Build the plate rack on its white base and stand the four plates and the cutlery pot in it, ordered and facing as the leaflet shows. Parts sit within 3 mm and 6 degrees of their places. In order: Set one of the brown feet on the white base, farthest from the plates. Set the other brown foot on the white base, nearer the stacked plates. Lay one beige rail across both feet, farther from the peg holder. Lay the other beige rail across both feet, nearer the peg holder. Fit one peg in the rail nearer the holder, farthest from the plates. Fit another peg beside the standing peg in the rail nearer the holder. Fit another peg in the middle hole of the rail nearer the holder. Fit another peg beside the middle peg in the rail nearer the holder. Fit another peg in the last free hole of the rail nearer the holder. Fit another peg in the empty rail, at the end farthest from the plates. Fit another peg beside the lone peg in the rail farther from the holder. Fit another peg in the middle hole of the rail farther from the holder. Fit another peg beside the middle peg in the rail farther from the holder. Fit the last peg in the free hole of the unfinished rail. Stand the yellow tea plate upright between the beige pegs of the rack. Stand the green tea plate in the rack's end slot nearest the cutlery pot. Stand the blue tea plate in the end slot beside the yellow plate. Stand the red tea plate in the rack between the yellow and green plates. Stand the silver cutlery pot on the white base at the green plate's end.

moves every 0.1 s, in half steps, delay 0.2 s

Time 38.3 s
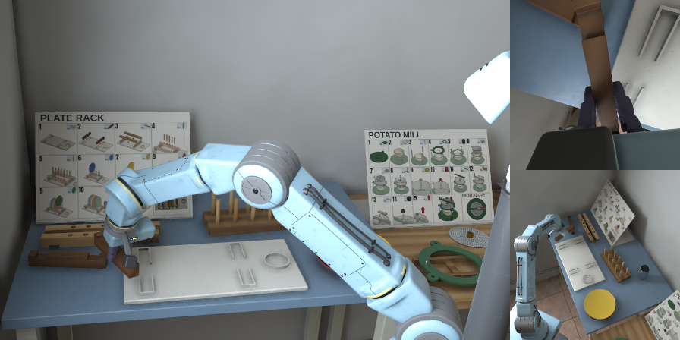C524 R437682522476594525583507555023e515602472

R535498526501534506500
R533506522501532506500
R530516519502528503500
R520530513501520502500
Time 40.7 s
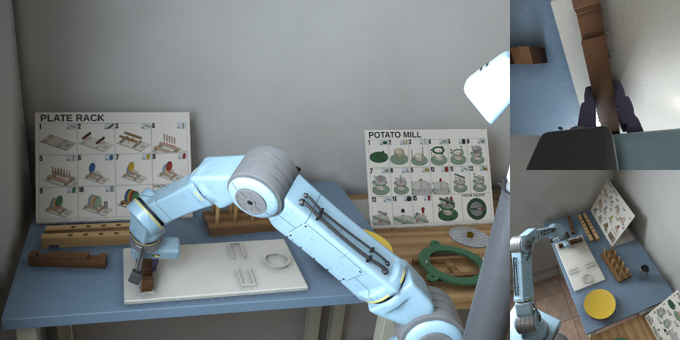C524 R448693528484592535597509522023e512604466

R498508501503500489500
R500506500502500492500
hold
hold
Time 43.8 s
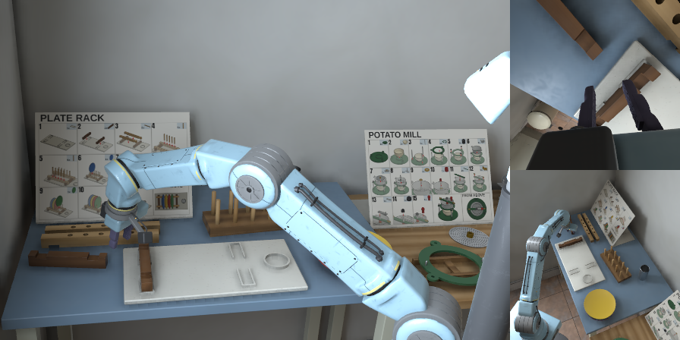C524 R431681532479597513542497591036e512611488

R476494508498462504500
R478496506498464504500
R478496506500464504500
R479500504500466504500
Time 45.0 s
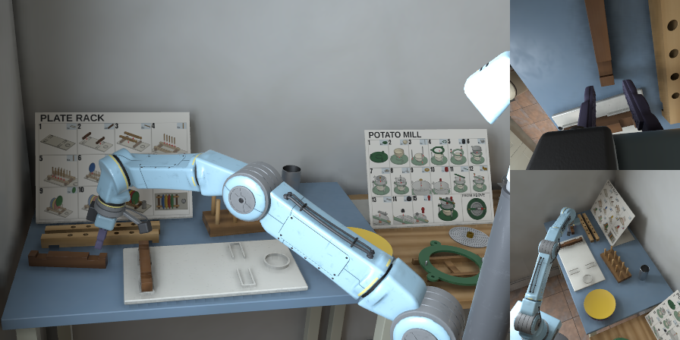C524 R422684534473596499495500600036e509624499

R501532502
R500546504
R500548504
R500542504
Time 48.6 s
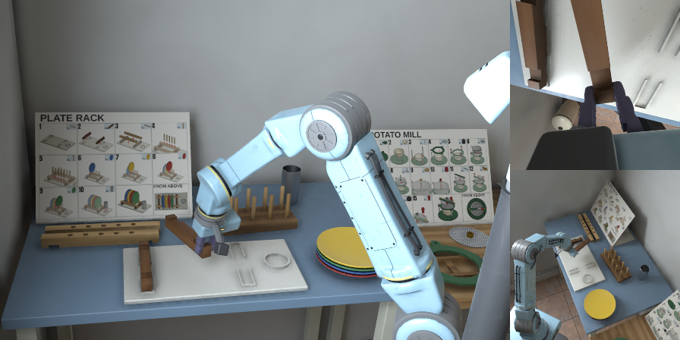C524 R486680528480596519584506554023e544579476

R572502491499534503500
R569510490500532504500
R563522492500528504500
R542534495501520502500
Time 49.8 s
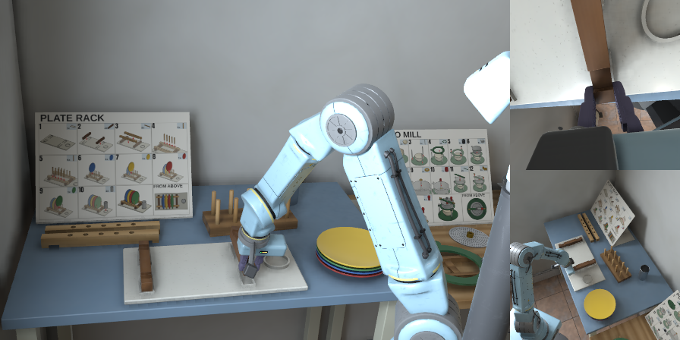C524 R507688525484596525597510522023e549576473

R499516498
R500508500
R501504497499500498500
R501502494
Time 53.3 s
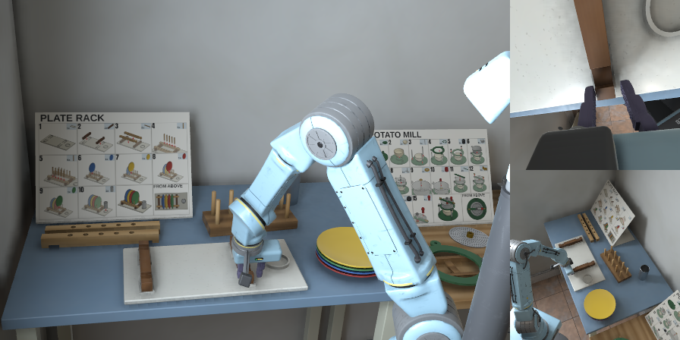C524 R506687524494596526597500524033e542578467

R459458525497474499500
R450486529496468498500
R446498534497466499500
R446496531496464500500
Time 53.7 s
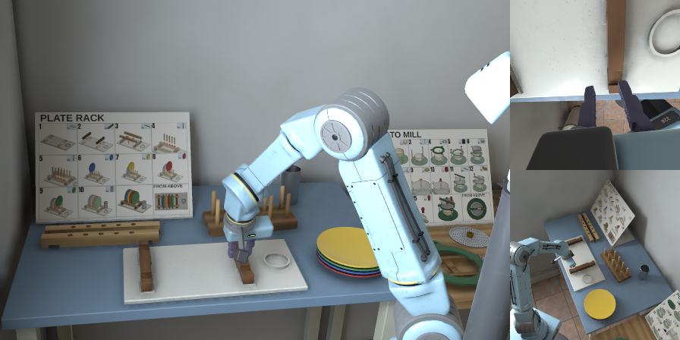C524 R498680529490597523591499541030e545577471

R447496533496464500500
R447498533496466500500
R446498531498466501500
R446496531499466503500
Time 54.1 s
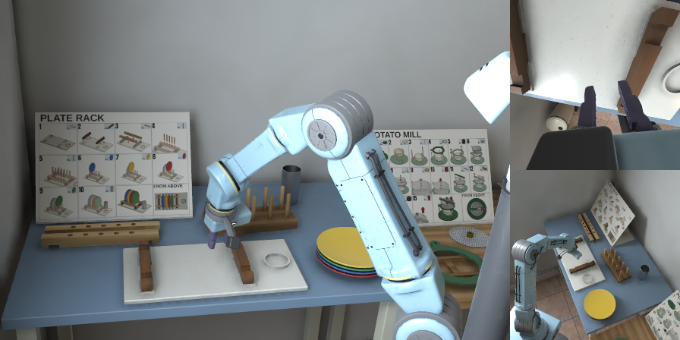C524 R485679537485597516575501566030e541581481

R445496532500464504500
R447496533500466504500
R447496533500466504500
R447496533500464504500
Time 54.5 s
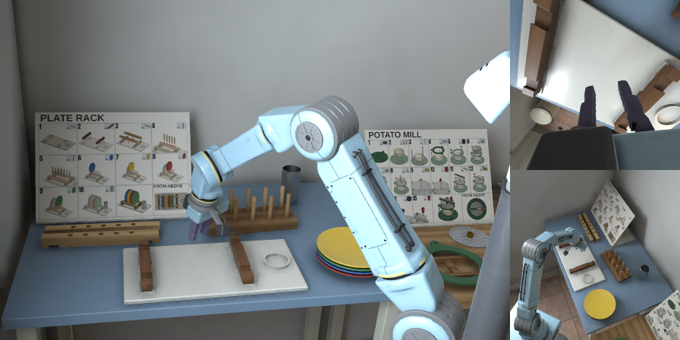C524 R474678543479597512557503582030e538587490

R447498533499464503500
R446496531500466504500
R446496531501468506500
R446496531503466508500
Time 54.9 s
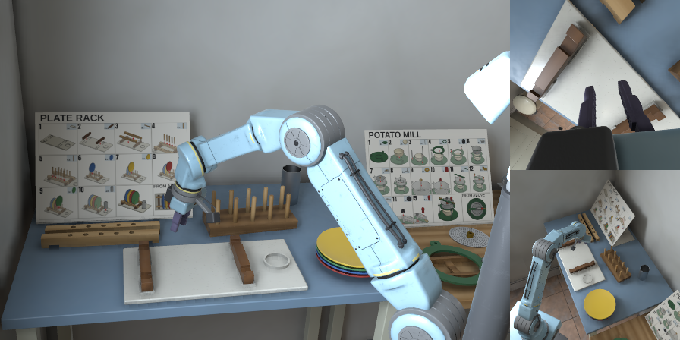C524 R461677550474596504530504595030e534595500

R445498532503466508500
R447496533503466508500
R447496533504466510500
R449500532505468509500
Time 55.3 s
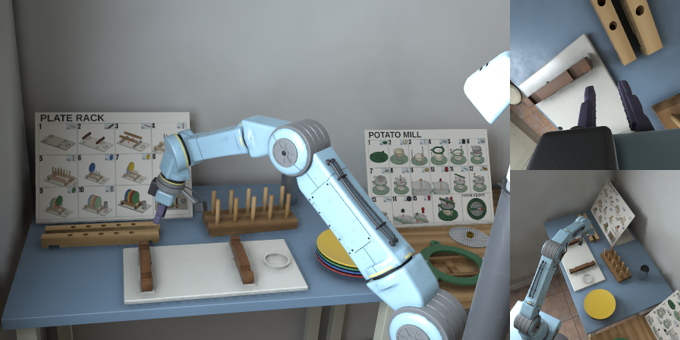C524 R448677557468595498504503600030e529606510

R448506530504468507500
R453518527501472506500
R471532518501482506500
R488538507502492503500
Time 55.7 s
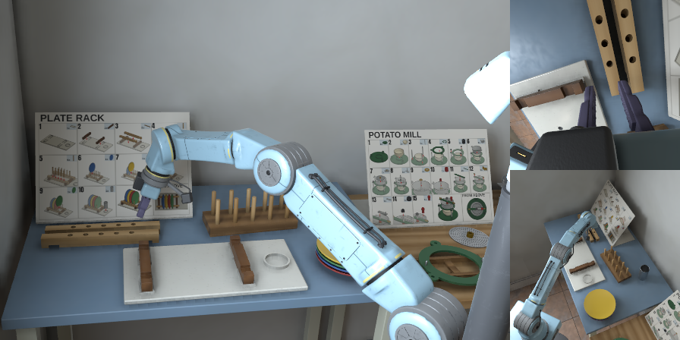C524 R438679563464593493481501598030e522623518

R497522502
hold
hold
R502502499
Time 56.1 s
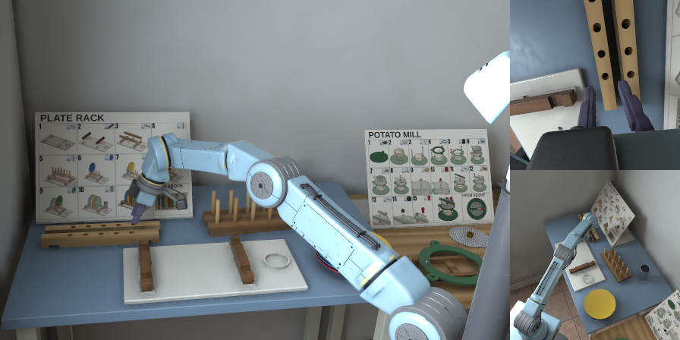C524 R437683564463593493479500598030e521627519

R501516502
R501532502
R501544502
R501546502
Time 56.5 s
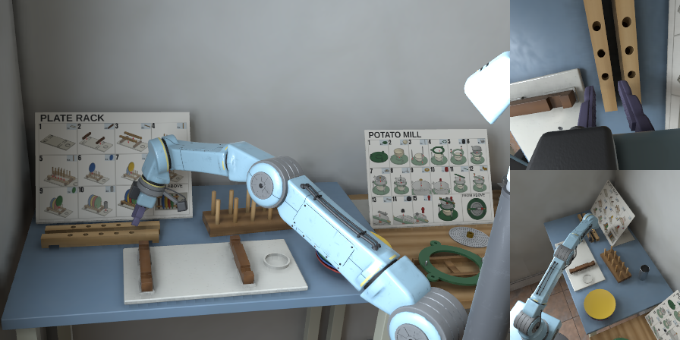C524 R437688564464593493479500598030e521628519

R501540502
R501530502
R501516502
hold
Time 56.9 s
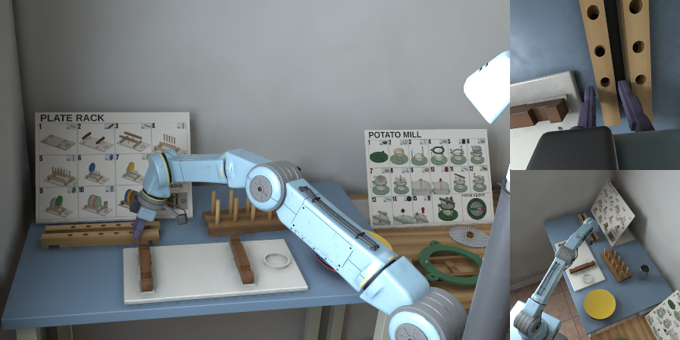C524 R438696564464593493479500598030e521631521

hold
R500500500500500500470
hold
hold
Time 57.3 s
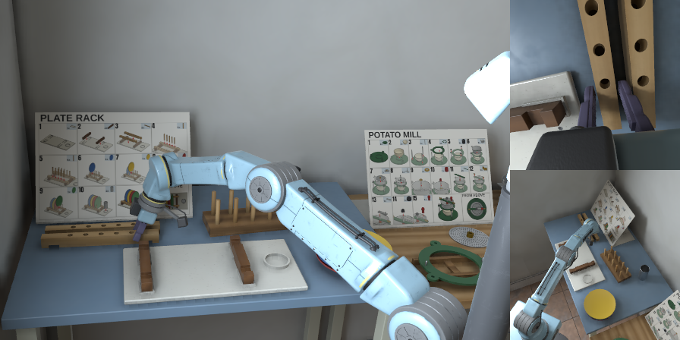C524 R438696564463593493479500598027e521631521

hold
hold
hold
R500496500
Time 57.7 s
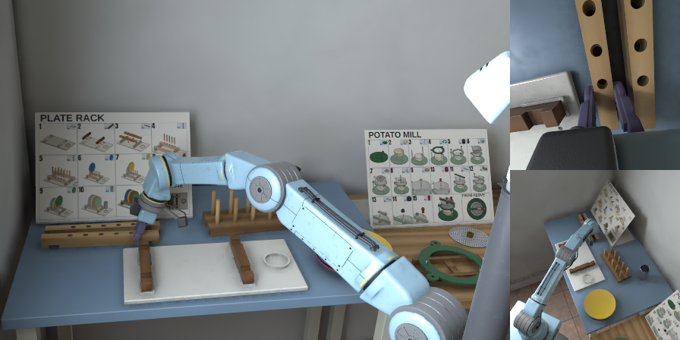C524 R438696564463593493480500598023e521631521

R500476500
R504452500
R523432488498498501500
R545430474497498502500
R561446462496500505500
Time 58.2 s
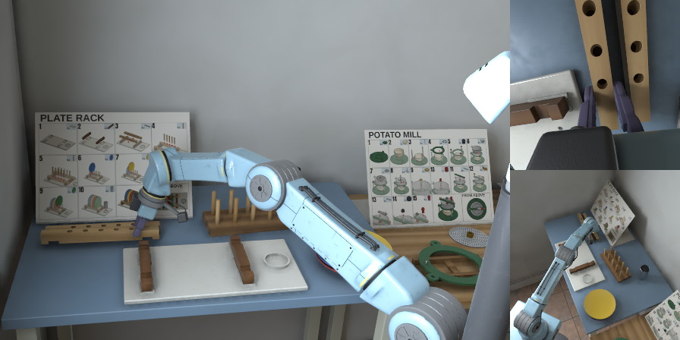C524 R439689564464593492479500598023e523625520

R567476456495500503500
R577488453495500503500
R585488447495498503500
R589488443495498503500
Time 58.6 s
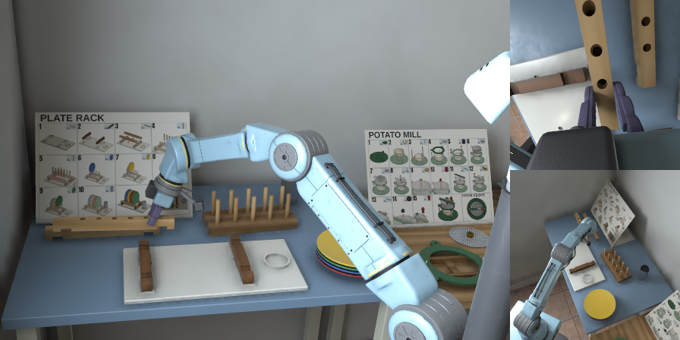C524 R454680555461592489479503598023e537604516

R587490444495498503500
R588488445495498503500e567440468
R588488445495500503500
R587490444493500504500
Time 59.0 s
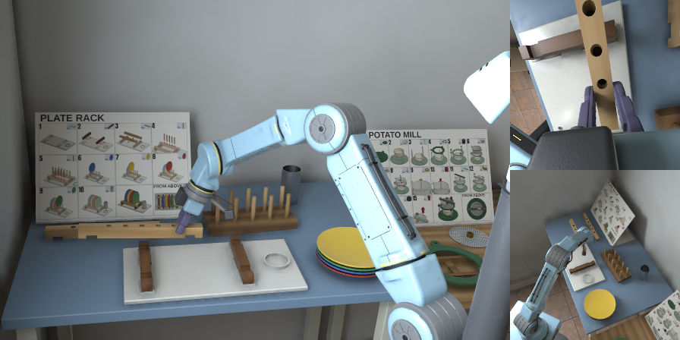C524 R475677542459590486478505597023e553588510

R590490444493498504500
R585494447495498503500
R582502447495498503500
R565516460495498503500
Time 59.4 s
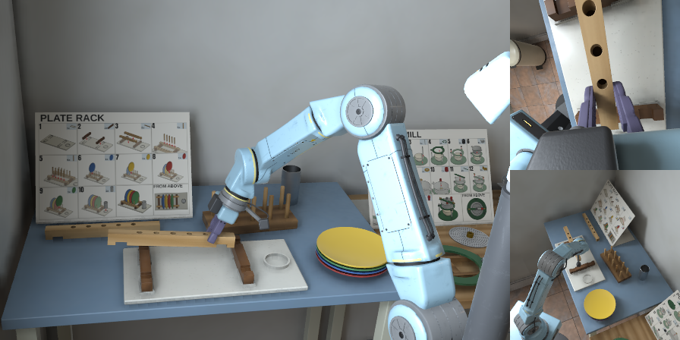C524 R492675532457589482477508597023e568578502

R537534480
R512534493
R502516499
hold
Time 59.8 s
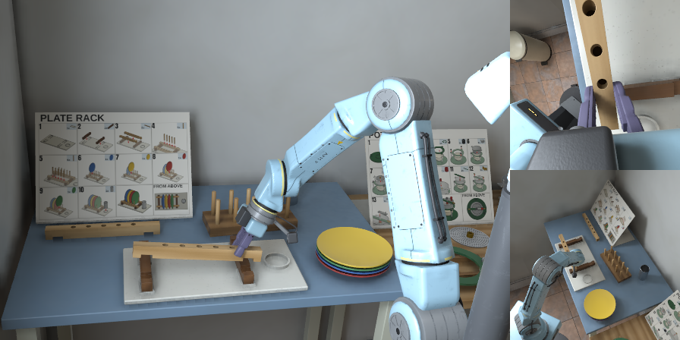C524 R504680524456588480477511597023e573577502

hold
hold
R502506499500500504500
R502512499500500507500
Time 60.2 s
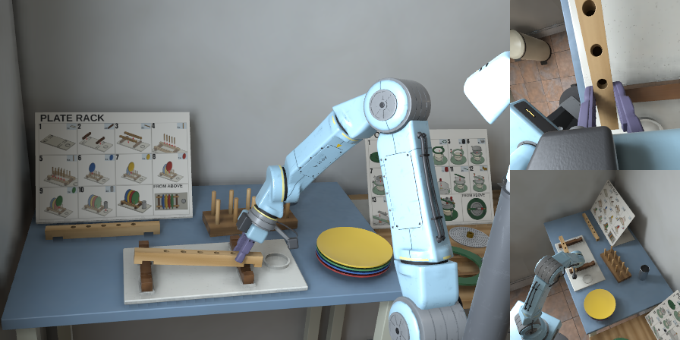C524 R504681524456588480476510597023e573577503

R500512500499500506500
R497508499
R497504499
R494502499
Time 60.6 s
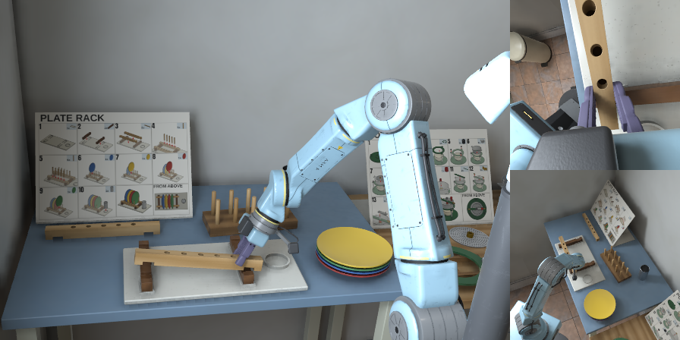C524 R504684524454586479476510597023e574579506

R494500499500500500500
R496502500501500497500
R497504499502500496500
R497506499501500494500
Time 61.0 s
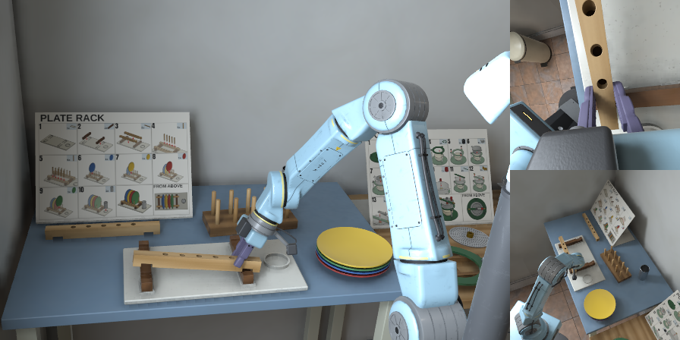C524 R503684524455587480476510597023e573579506

R500508500502500492500
R503510501502500492500
R503506501501500494500
R503504501501500494500
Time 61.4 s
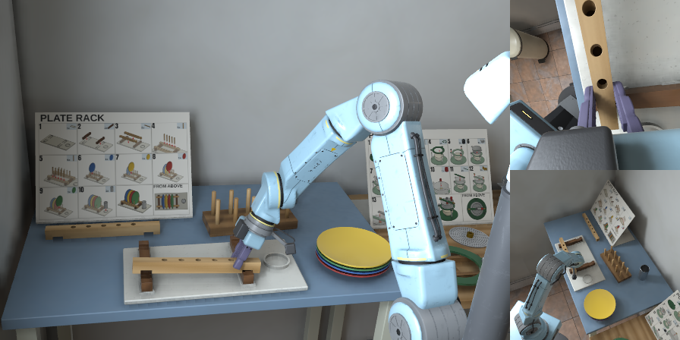C524 R503686524461590481477510597023e570579504

R497502499
R496500498501500497500
R497500499
R497500499501498497500
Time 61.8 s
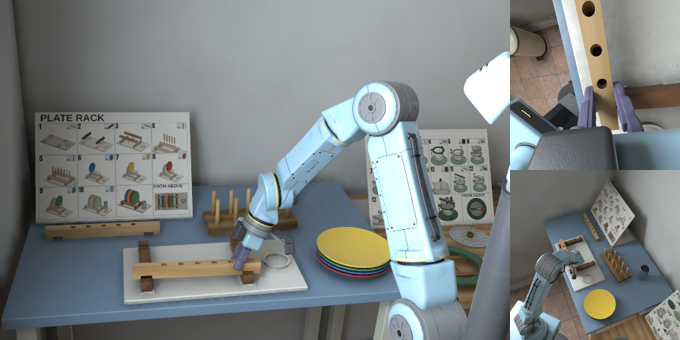C524 R503687524462591482477510597023e568579503

R500500500
R503502501501500497500
R504502500
R503502501500500496500
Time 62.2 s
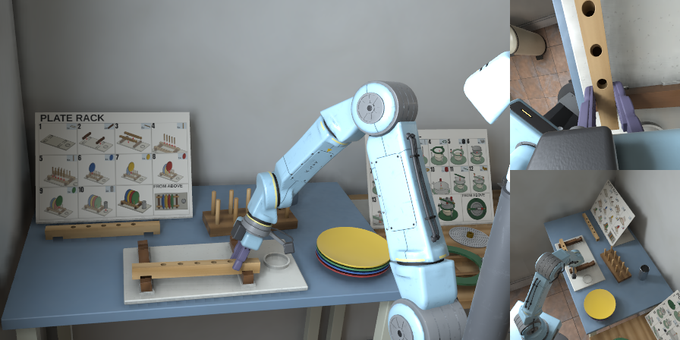C524 R503687524463591482477510597023e568579503

R500502500501498494500
R497504499
R497504502501500497500
R498504504
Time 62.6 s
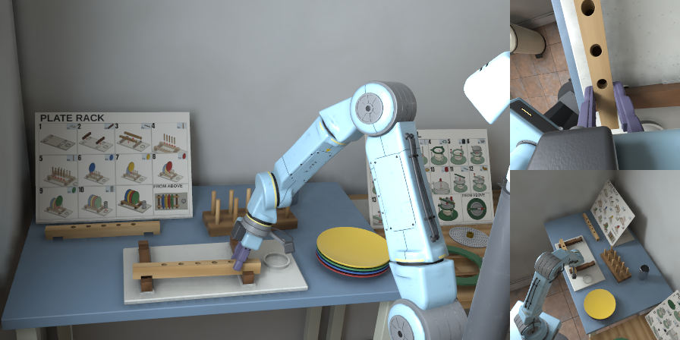C524 R503687524465592482477510597023e567579503

R497506507501502497500
hold
R498504501504502500500
R501504502508500502500
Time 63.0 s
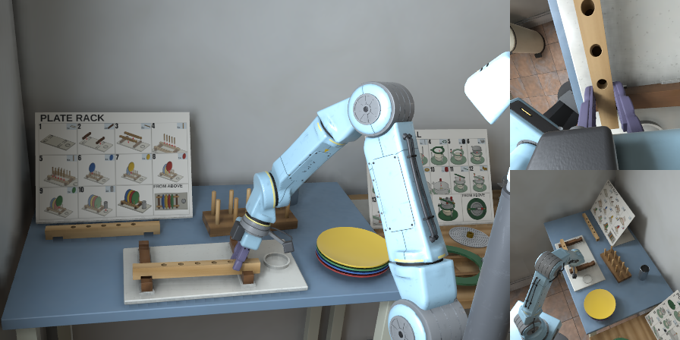C524 R503688525466592482478511597023e566579503

R502506499510498501500
R501508497510494501500
R501506497510496501500
R500504500508500502500
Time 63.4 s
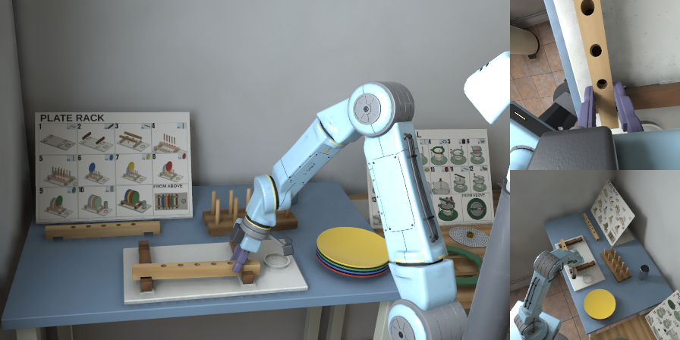C524 R503689524465593488477503597023e566579502

R500506500
hold
hold
R502490499
R502476499
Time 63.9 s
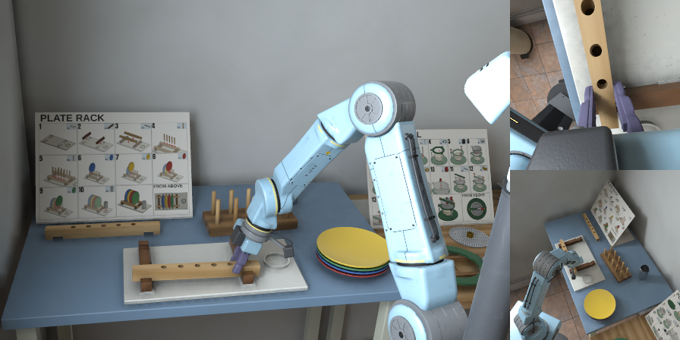C524 R503689524464593492477499597023e566578501

R502470499495500503500
R502476499491500505500
R503484501487500506500
R503490498487500506500
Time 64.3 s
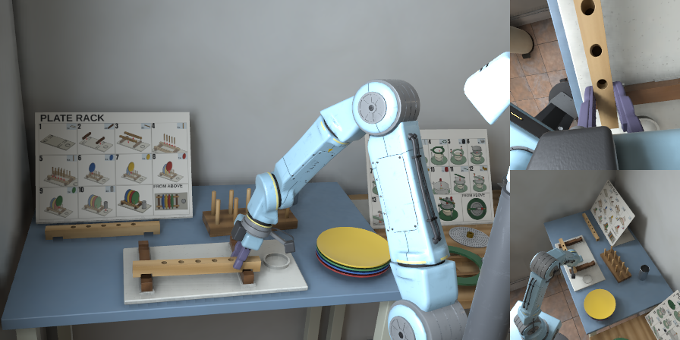C524 R503684524463592489477502597023e569577499

R504494500489500505500
R504492500490500506500
hold
hold
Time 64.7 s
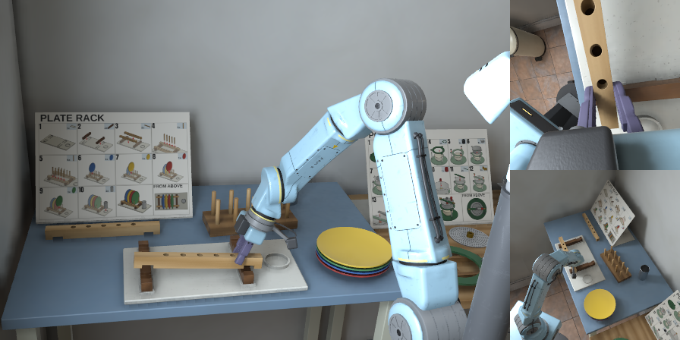C524 R504682524459589481476510597023e572577502

hold
hold
R498504501499500503500
R498510501499498506500
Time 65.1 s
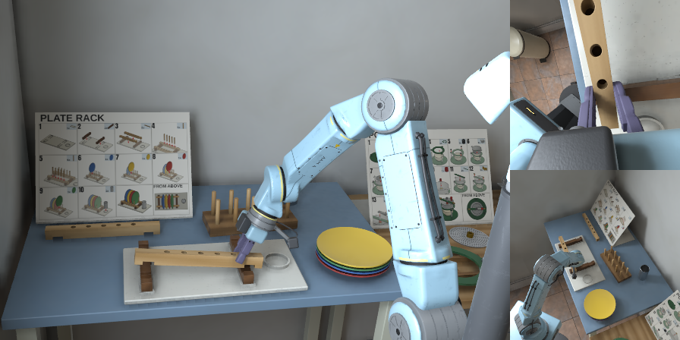C524 R504682524459589480476511597023e572577502

R500512500
R500508500499500503500
R496504498
R494502499
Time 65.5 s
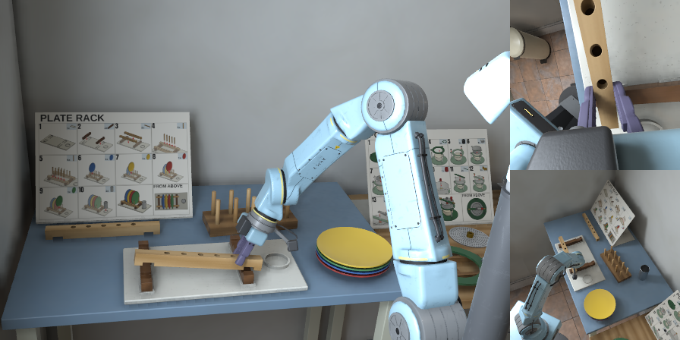C524 R504684524457588479475511596023e572579505

R494502499500500500500
R494502499501500497500
R496504498501500494500
R497506499501500494500
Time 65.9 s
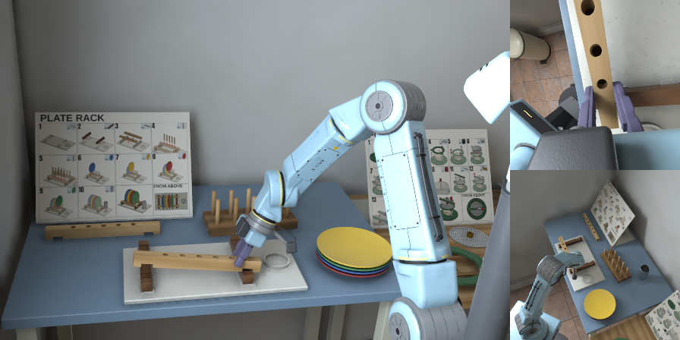C524 R503685524458588480476511596023e571579505

R500508500503500493500
R502508503502500492500
R503506501502500492500
R501506502501500494500
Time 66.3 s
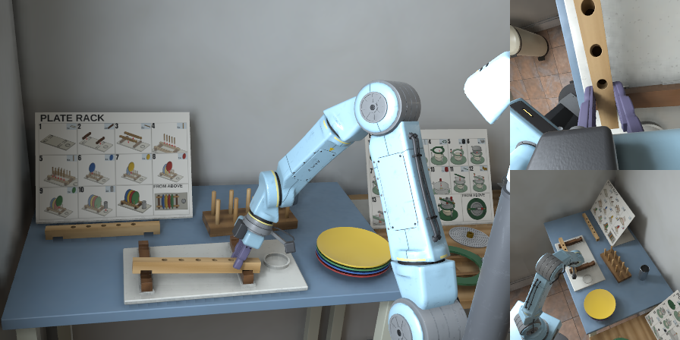C524 R503686524464591481476511597023e568579503

R497502499
R497500499501500497500
R496500498
R496502498
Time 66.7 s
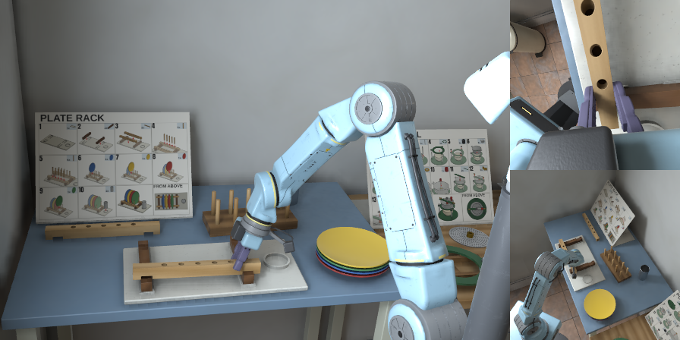C524 R503687524466592482477511597023e566579502

R500502500501500497500
R503502501
R504502500501500497500
R503504501500500496500
